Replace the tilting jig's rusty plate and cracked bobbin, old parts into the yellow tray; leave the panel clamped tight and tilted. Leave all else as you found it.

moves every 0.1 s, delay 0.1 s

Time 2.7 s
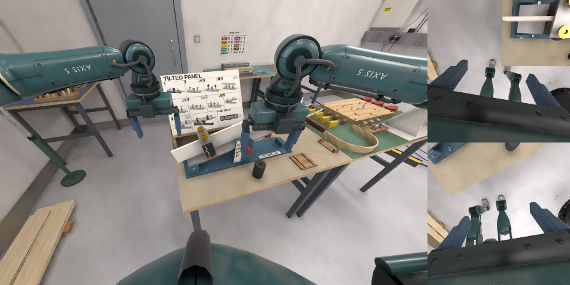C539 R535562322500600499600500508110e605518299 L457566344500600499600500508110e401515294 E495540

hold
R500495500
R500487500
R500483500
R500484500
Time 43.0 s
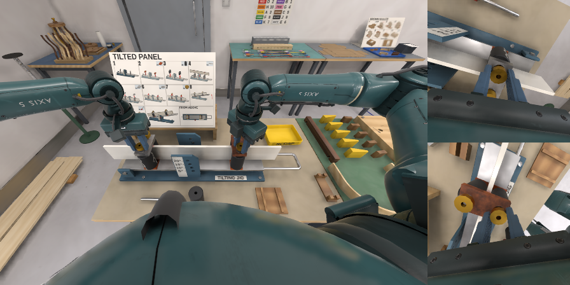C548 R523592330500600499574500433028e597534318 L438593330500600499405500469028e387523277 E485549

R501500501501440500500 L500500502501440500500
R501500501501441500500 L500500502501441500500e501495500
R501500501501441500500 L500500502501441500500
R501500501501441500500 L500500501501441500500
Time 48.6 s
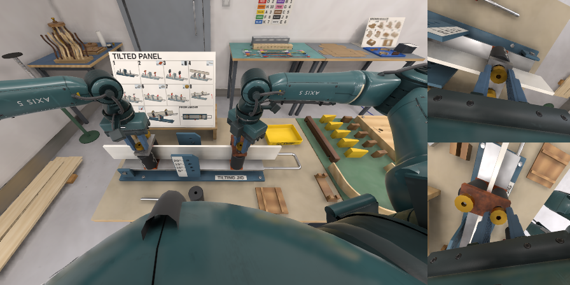C548 R523592330500600500574500433028e597533318 L438592330500600499405500469028e387522277 E485549

R501500501501441500500 L500500502501441500500
R501500501501441500500 L500500501501441500500e501495500
R501500501501440500500 L500500501501440499500
R501500500501441499500e499497500 L500500501500441499500
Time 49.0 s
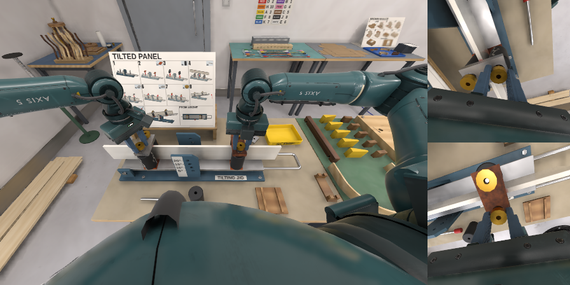C548 R523592330499600500599501516028e597534318 L438593330500600500465500406028e387521277 E485549

R501500500501441499500 L500500501500441499500e502494500
R500500501500445499506 L500500501500444500506
R500499501500465500500 L500499500500465500500
R500498500500487500500 L500498500
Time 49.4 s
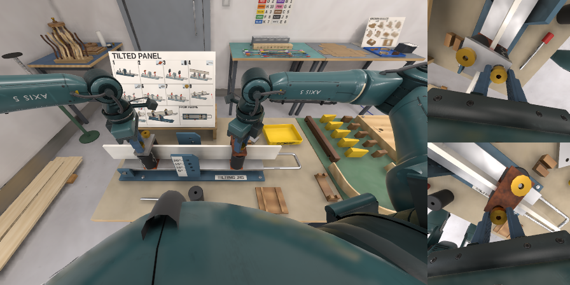C548 R523591330500600500562500579029e597533318 L438592330500600500538500407029e388518277 E485549

L500498500
L500499500500500500500
hold
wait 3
R500492500 L499489499500502500500
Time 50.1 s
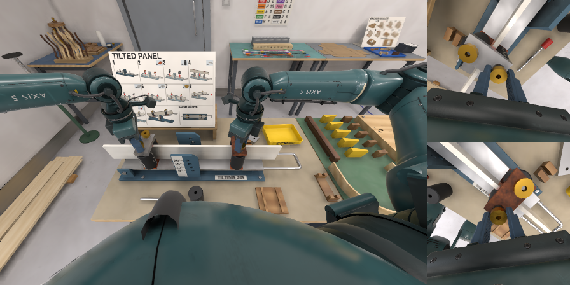C548 R523591330500600500561500579029e597533318 L438592330500600500539500408029e388518276 E485549

R500486499500501500500 L498480496500508500500
R498485495500505500500 L494483489500524500500
R495488490500510500500 L489493483500540501500
R491493485500515500500 L488501481500549501500
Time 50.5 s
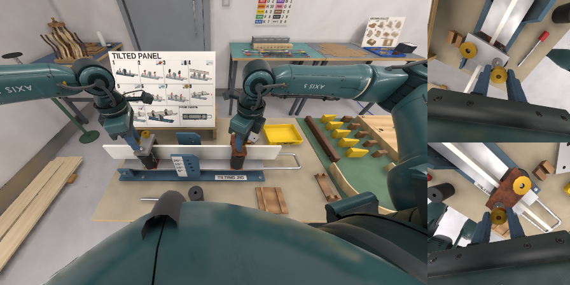C548 R522586328500600500565500576029e596531318 L436586327500600500515500401029e384517272 E485549

R489500480500520500500 L488506481500551501500e486506484
R488508477499526500500 L489511482500552500500e488506485
R487515475499531500500 L491515484499552500500
R489522478500533500500 L492519486500552501500
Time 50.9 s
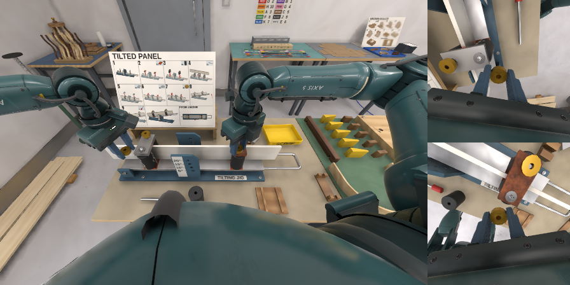C548 R517587320500600500587500550029e592532321 L431589319500600500442500419029e379520265 E485549

R490527481500533501500e488510507 L492521487500553501500
R492530484499532501500 L492522488500552501500
R492531485499532501500 L493523488500552500500
R492532486500531500500 L493523488500552500500e495508492
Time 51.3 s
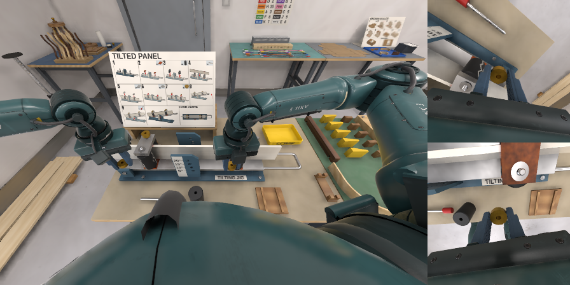C548 R513599311500600500600500503029e586538324 L428598313500600500401500484029e375526261 E485549

R493532486500531500500 L493523488500552501500e495506492
R493532487500530501500 L493522489500553501500e494508491
R494532488500529501500 L493523488500553500500e495510491
R495532491500526500500 L493523489500552500500e497508494
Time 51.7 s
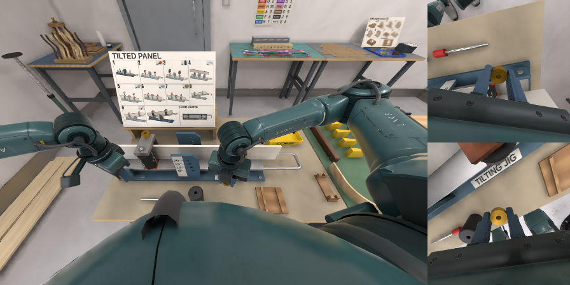C548 R510613305500600500591500458029e581548325 L425608308500600500420500560029e373529258 E485549

R497533494500522500500 L493524489500551501500e498507496
R498531497500517501500 L494530491500551501500
R500528498500513500500 L496536493499551500500
R500520500500508500500 L498536497499543500500
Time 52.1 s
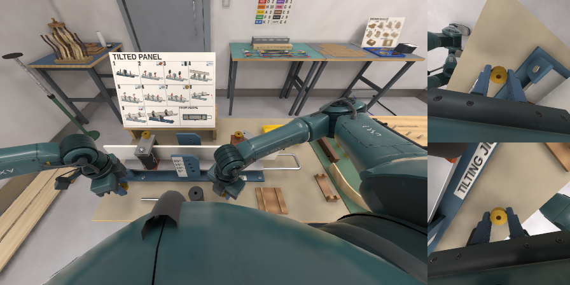C548 R509628303500600500574500433029e579557323 L422622304500600500485500599029e373534257 E485549

R500514500500505500500 L499533499500533500500
R500510500 L500525500501520500500
R500508500500501500511 L500515500501508500511
L500506500500502500500
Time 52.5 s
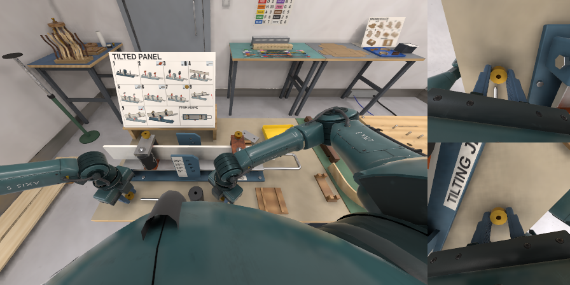C548 R509634303500600500569500428029e579560322 L422634303501600500527500596029e374539260 E485549

L500501500
R500500500
hold
R500500500 L500500500
hold
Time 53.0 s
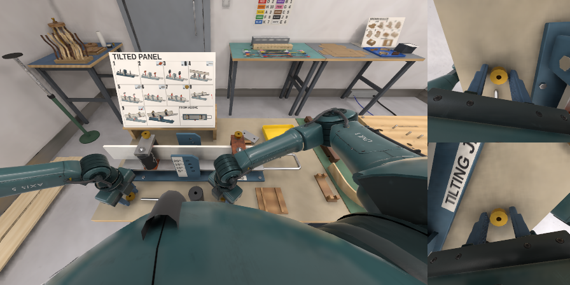C548 R509635303500600500569500428040e579560322 L422635303501600500527500596040e374539260 E485549

hold
R500487500500502500500 L500491500e500491501
R500472500500506500500 L500480500500501500500e498488497
R501460502500519501500 L501469500500504500500e495486493
R502456503500533500500e506492500 L500463501500509501500e496483491
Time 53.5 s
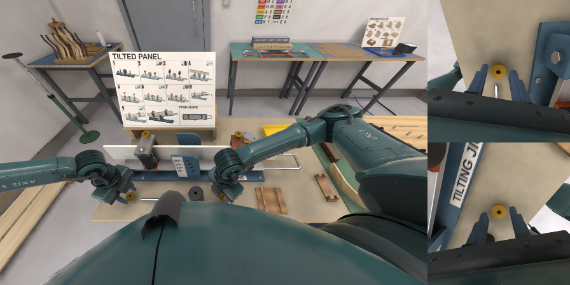C548 R509624303500600500558500419040e581556323 L422627303501600500530500595040e373535258 E485549

R502459506499543500500e506487502 L502460505500514501500e497481495
R503465510499549500503e507485501 L504459508499519500503e501481496
R504468512500552500500e507488500 L505460511499523500500e502482501
R505469512500553500500e507490499 L505460513500525500500e504483504
